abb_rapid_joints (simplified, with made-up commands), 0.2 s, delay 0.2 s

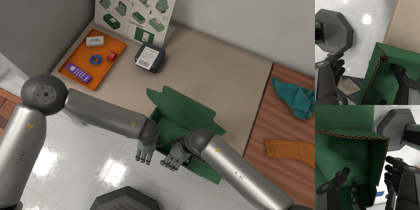R joints 102 24 -120 99 -54 18 -14, 495 -59 51, -14 22 -97, -99 -3 13, 86, tips 0 -53 145, 23 51 147, 0 51 147, -23 51 147. L joints 104 11 -125 101 -55 9 4, 481 47 20, -2 -1 -100, 99 11 -2, 114, tips 0 67 145, 23 -64 147, 0 -65 147, -23 -65 147. Torso joints 680. Base. Camera 346 -40 942, 33 14 -93, 44 -90 2
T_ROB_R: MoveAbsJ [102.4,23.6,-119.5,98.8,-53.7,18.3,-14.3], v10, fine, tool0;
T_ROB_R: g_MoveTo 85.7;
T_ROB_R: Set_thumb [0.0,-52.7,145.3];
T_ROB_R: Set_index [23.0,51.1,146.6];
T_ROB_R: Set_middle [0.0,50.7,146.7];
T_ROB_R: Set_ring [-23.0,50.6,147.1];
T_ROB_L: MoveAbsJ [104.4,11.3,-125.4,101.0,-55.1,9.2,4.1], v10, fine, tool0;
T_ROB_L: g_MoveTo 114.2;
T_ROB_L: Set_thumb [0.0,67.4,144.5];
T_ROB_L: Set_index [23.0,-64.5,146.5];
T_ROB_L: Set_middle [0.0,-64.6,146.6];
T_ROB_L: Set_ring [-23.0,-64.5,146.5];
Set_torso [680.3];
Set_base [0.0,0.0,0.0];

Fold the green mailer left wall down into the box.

T_ROB_R: MoveAbsJ [98.4,22.3,-120.7,96.2,-51.5,15.8,-15.9], v80, fine, tool0;
T_ROB_R: g_MoveTo 86.2;
T_ROB_R: Set_thumb [0.0,-52.9,145.2];
T_ROB_R: Set_index [23.0,51.6,146.7];
T_ROB_R: Set_ring [-23.0,50.2,146.5];
T_ROB_L: MoveAbsJ [103.5,11.0,-125.7,99.2,-55.0,11.6,2.9], v40, fine, tool0;
T_ROB_L: g_MoveTo 98.6;
T_ROB_L: Set_thumb [0.0,51.7,147.7];
T_ROB_L: Set_index [23.0,-65.2,146.5];
T_ROB_L: Set_middle [0.0,-63.8,146.6];
T_ROB_L: Set_ring [-23.0,-63.8,146.5];
